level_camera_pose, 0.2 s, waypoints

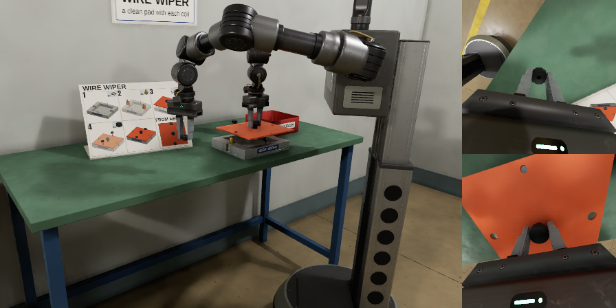R 110 371 1570, 0 100 0, 78 -1 62, 35. L -149 344 1254, 0 100 0, -92 0 40, 27. Base. Camera 481, 1 31 95, 100 -2 0
R527593642500600500578499562035 L463586563500600500408500540027 B500500500

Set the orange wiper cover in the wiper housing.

R523595641500600500579500562000 L463586564500600500408500539000
